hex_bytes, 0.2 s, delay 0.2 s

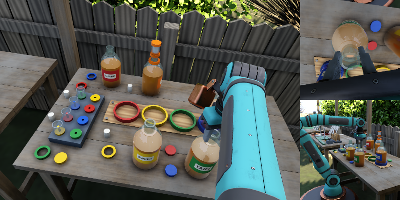R 242 494 365, 0 100 0, -98 0 -21, 35. Camera 691, 6 69 72, 100 -9 0

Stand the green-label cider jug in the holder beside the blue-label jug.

6EB7F573180780B802C59
